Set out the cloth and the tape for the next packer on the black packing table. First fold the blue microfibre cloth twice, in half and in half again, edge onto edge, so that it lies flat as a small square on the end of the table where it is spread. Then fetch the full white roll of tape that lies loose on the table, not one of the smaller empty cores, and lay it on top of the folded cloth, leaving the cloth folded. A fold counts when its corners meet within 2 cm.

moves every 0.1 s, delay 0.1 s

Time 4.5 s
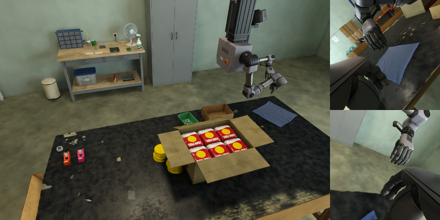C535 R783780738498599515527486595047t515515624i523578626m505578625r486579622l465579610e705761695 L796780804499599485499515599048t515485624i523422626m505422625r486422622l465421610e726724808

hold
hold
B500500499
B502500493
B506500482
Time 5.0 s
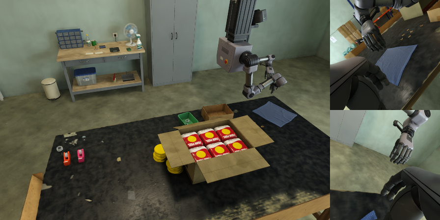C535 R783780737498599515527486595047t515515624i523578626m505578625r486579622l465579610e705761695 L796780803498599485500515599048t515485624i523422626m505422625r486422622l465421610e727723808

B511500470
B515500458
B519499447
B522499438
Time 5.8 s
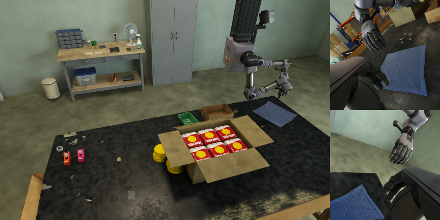C535 R792780704503599515555486583047t515515624i523578626m505578625r486579622l465579610e705761686 L825780763494599487530515594048t515485624i523422626m505422625r486422622l465421610e763723785

B528498421
B527498422
B526499427
B523499432
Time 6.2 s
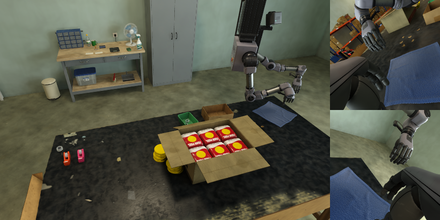C535 R793780677506599514572486568047t515515624i523578626m505578625r486579622l465579610e703761679 L838780726491599488551515585048t515485624i523422626m505422625r486422622l465421610e783723763

B521499441
B518499449
B514500460
B510500471
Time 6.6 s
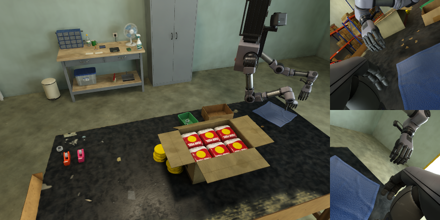C535 R789780657509599513582486555047t515515624i523578626m505578625r486579622l465579610e702761675 L842780699489599490564515575048t515485624i523422626m505422625r486422622l465421610e793723746

B506500483
hold
hold
hold
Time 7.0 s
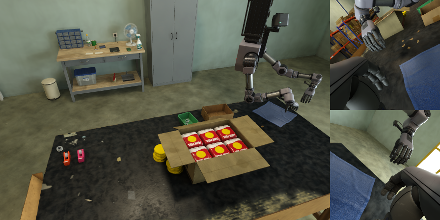C535 R787780653509599512585486551047t515515624i523578626m505578625r486579622l465579610e701761675 L842780692489599491567515573048t515485624i523422626m505422625r486422622l465421610e794723743

hold
hold
R500501500 L500501500
R500506500e500506500 L500506500e500506500
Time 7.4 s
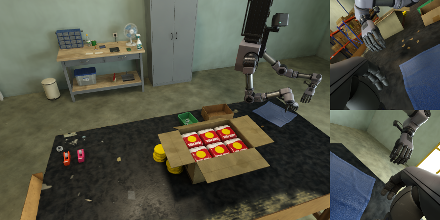C535 R787780653509599512585486551047t515515624i523578626m505578625r486579622l465579610e701761675 L842781692489599490567515573048t515485624i523422626m505422625r486422622l465421610e794723743

R500514500e500514500 L500514500e500514500
R499522500e499520500 L499522500e500520500
R500527500e498522501 L500527500e501519499
R500526500e499522501 L500525500e502519499
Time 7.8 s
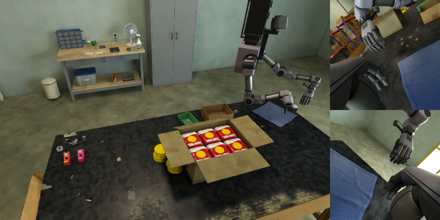C535 R787789653509599512585486551047t515515624i523578626m505578625r486579622l465579610e701768675 L842789692488599490567515573048t515485624i523422626m505422625r486422622l465421610e794730743

R500522500e500521500 L501522500e501520500
R500520500e500521500 L500520500e500521500
R500519500e501520500 L500519500e500521500
R500520500e501521500 L500520500e500522500
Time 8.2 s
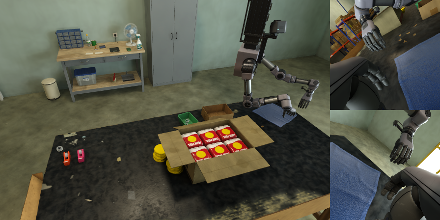C535 R787798653509599512585486551047t515515624i523578626m505578625r486579622l465579610e701777675 L842798692489599490567515573048t515485624i523422626m505422625r486422622l465421610e795739743

R500520500e500521500 L500521500e500522500
R500518500e501521500 L500518500e499523500
R500511500e502517499 L500511500e498520500
hold
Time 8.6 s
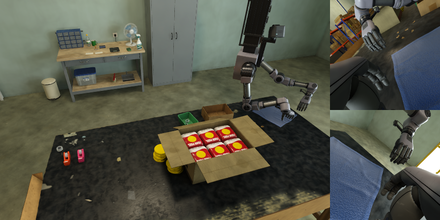C535 R787805653509599512585486551047t515515624i523578626m505578625r486579622l465579610e701786675 L842805692489599490567515573048t515485624i523422626m505422625r486422622l465421610e794748743

hold
hold
hold
hold
R501513503499500502500 L496513499501500498500
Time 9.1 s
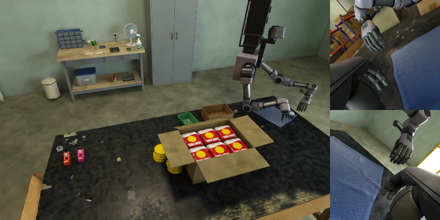C535 R787805653509599512585486551047t515515624i523578626m505578625r486579622l465579610e701786675 L842805692489599490567515573048t515485624i523422626m505422625r486422622l465421610e794748743

R501526506497500504500 L491526499503500496500
R500537508496500505500 L488536499504500495500
R501539506496500505500 L490538499504500495500
R502532503 L494532499
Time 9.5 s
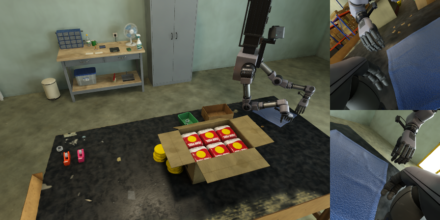C535 R787817655503600508585493552047t515515624i523578626m505578625r486579622l465579610e703786681 L838816692494600495568508573048t515485624i523422626m505422625r486422622l465421610e790752741

R501524502498500502500 L497525499501500498500
R500513500 L500512500
hold
hold
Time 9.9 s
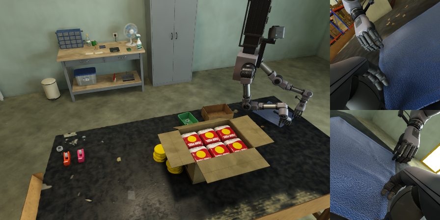C535 R788825655500600506585497552048t516515624i523578626m505578625r486579622l465579610e703786683 L837825692496600496568505573048t515485624i523422626m505422625r486422622l465421610e791751740

Rt499500500
hold
R499502500 L499502500
R499503500501500499500 L499503500t499500500
L499504500
